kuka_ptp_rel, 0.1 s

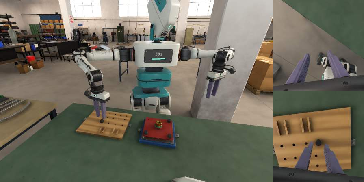R joints 94 81 -104 113 87 -80 66, 377 -403 50, 0 0 -100, -55 -83 0, 34. L joints 97 79 -90 128 -85 94 -106, 341 330 136, 0 0 -100, 42 -91 0, 54. Torso joints 369. Base. Camera 1061 -263 539, -90 10 -43, 11 99 1

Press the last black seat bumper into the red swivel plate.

R: PTP_REL {A1 -1.10, A2 -0.36, A3 -0.49, A4 -0.33, A5 -0.73, A6 1.42, A7 0.19}
L: PTP_REL {A1 -0.01, A2 0.07, A3 0.00, A4 0.03, A5 -0.01, A6 -0.02, A7 -0.04}
